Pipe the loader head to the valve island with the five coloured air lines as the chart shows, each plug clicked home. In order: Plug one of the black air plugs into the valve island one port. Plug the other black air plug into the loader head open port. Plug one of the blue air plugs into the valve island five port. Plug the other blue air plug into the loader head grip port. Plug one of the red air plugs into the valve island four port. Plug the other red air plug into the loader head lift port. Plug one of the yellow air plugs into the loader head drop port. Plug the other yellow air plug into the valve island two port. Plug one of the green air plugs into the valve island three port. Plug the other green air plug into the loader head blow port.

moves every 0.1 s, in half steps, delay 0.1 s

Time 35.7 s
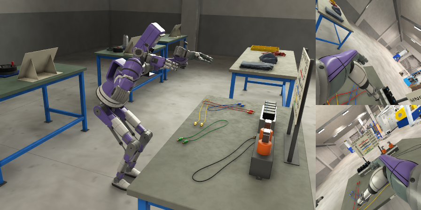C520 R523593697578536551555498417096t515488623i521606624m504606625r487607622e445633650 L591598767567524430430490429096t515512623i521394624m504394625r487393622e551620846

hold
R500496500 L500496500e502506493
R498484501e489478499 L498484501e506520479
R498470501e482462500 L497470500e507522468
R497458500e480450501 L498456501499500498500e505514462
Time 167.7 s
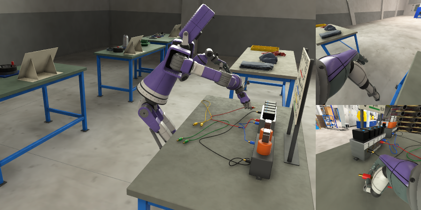C520 R671675723549587497492500400003t518534606i518559608m507544566r490541558e610611691 L644638831531587461421500438096t515512623i521394624m504394625r487393622e553646840

R486456502t501508496i502490495r500501498e510458487
R486464502t501510495i502489493m500501498e508472491
R487470500t500506497i501492496r500501499e505480491
R494482499m500501499r500501499
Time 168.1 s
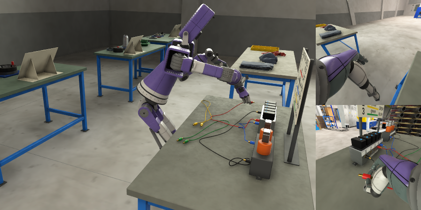C520 R668665723549587497492500400003t518534606i518559608m507544563r490542556e611605688 L644638831531587461421500438096t515512623i521394624m504394625r487393622e552646840

hold
R500500500t501506497
hold
hold
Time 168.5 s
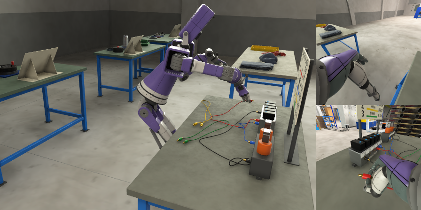C520 R667664723549587496492500400003t518534606i518559608m507545563r490543555e611604688 L644638831531587461421500438096t515512623i521394624m504394625r487393622e553646840

hold
R488502473500502500500
R475502445500504500500e497484443
R469502422500506500500e492478425
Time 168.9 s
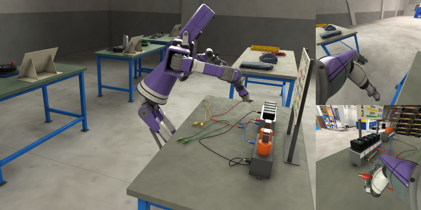C520 R665664719549587496491500400003t518534606i518559608m507545563r490543555e611603682 L644638831531587461421500438096t515512623i521394624m504394625r487393622e553646840

R464500410503506500500t500507497i502491495e484488412
R460498403503506500500t500509496i502490494e474498404
R460498403501506502500t501511495i503488493
R459498401501506502500t501512494i502487492
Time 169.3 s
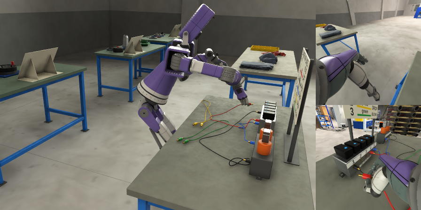C520 R658664700549587495487502401003t518534606i519559608m507545563r490543555e606601662 L644638831531587461421500438096t515512623i521394624m504394625r487393622e552646840

R458496400501506502500t501514493i501485491
R458496400501506502500t503516490i496485490
R459496401501506502500t505514492i495488492
R459496404500508500500t505510495i499491495r500501500
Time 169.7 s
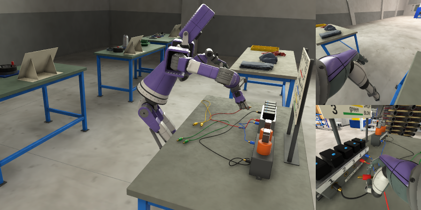C520 R649663678549587494483503401002t516534606i521558607m507545563r490543555e595598643 L644638831531587461421500438096t515512623i521394624m504394625r487393622e552646840

R456496404502508499500t503506497i499493497
R455496402503506500500
R456498401501506502500
R458498403500508500500
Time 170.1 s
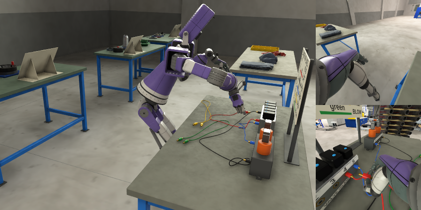C520 R640662656549587493478505403003t519533606i518559608m507545563r490544555e579595627 L644638831531587461421500438096t515512623i521394624m504394625r487393622e552646840

R456498404500508500500e418484451
R456500401502506499500
R456502401503506500500
R458502400503508500500
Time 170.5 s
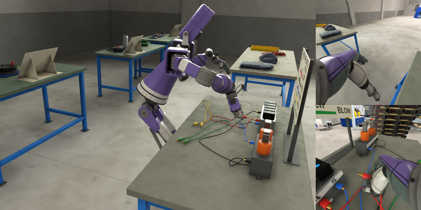C520 R631662635549587492474506404003t519533606i518559608m507545563r490544555e560593617 L644638831531587461421500438096t515512623i521394624m504394625r487393622e553646840

R458504400500508500500
R461506400500506500500
R461508400502508499500
R464510397502508499500
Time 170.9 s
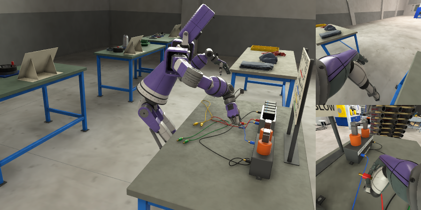C520 R622664613548587490468507405003t519533606i518559608m507545563r490544555e543593613 L644638831531587461421500438096t515512623i521394624m504394625r487393622e553646840

R468512399502508499500t501509496i502491495r500499500
R473514402502508499500t501510495i502489494
R476518400502508499500t501512494i503488493
R488518411502506499500t501514492i503486491
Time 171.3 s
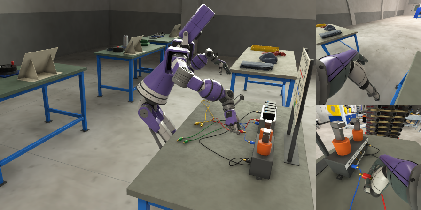C520 R616667591548587489463509408003t519533606i518558608m507545563r490543555e535593613 L644638831531587461421500438096t515512623i521394624m504394625r487393622e553646840

R497520422502506499500t502516491i502485490
R506522435500506500500i500484490
R511520451500506500500
R515516464i503485491
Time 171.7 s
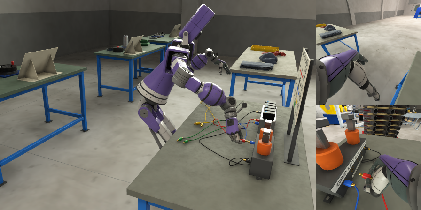C520 R616671575548587488459510409003t519534606i518558607m507545563r490543555e538594613 L644638831531587461421500438096t515512623i521394624m504394625r487393622e553646840

R515512474500502500500e527498501
R511508488t501514493i503486492
Rt501511494i502488493
Rt500507497i501492496r500501500
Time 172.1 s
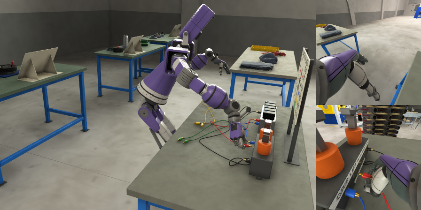C520 R619673570548587488458510410003t519534606i518558607m507545563r490543555e543594613 L644638831531587461421500438096t515512623i521394624m504394625r487393622e553646840

Rt500506497i501493496
hold
hold
hold
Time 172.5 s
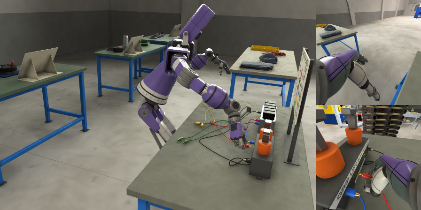C520 R619673570548587487458510410003t519534606i519559608m507545563r490544555e543594613 L644638831531587461421500438096t515512623i521394624m504394625r487393622e553646840

hold
hold
R503500497501492502500
R506500495503484503500
R506500495
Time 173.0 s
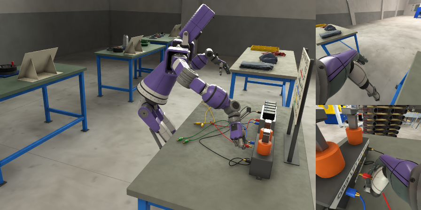C520 R619673570547588490461510408003t519534606i519559608m507545563r490544555e542594613 L644638831531587461421500438096t515512623i521394624m504394625r487393622e553646840

R507500496
R509500498
R507500496
R507500496
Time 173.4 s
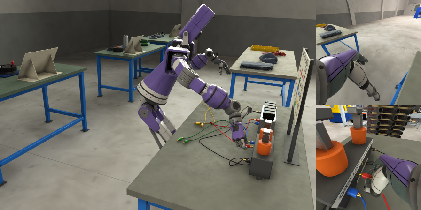C520 R621674570547588492464510407003t519534606i519559608m507545563r490544555e544594614 L644638831531587461421500438096t515512623i521394624m504394625r487393622e553646840

R507500496500498500500
R507500496
R506498498
R504498499
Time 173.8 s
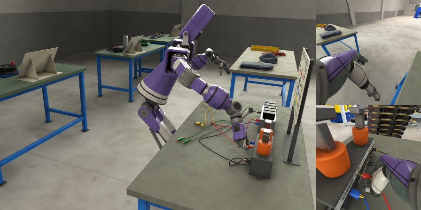C520 R622674569547588492465510407003t518534606i519559608m507545563r490544555e545594614 L644638831531587461421500438096t515512623i521394624m504394625r487393622e553646840

Rt501508497i502490495r500499500
Rt501509496i502489494
Rt501511495i502487493
Rt501513493i502486491
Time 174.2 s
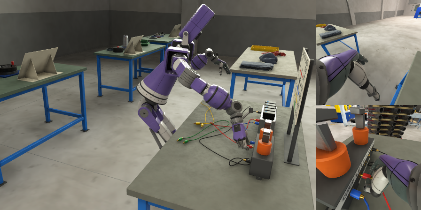C520 R622673569547588492465510407003t518534606i519559608m507545563r490543555e545594614 L643638831531587461421500438096t515512623i521394624m504394625r487393622e553646840

Rt502515492i503485490
Ri503484490
hold
Rt502515492
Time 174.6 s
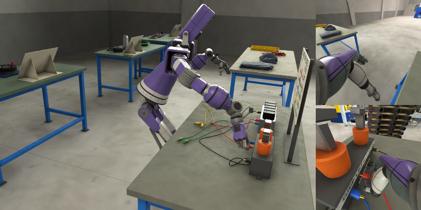C520 R622673569547588492465510407003t518534606i518558607m507545563r490543555e545594614 L643638831531587461421500438096t515512623i521394624m504394625r487393622e553646840

R504500499
R507500499500504500500
R512500498500506500500
R516500497501506502500
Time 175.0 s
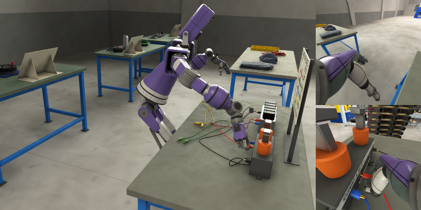C520 R623674569547588491463510408002t518534605i518558607m507545563r490543555e546594614 L643638831531587461421500438096t515512623i521394624m504394625r487393622e553646840

R516498497501506502500
R516498497500506500500
R517498496500506500500
R520498496500504500500
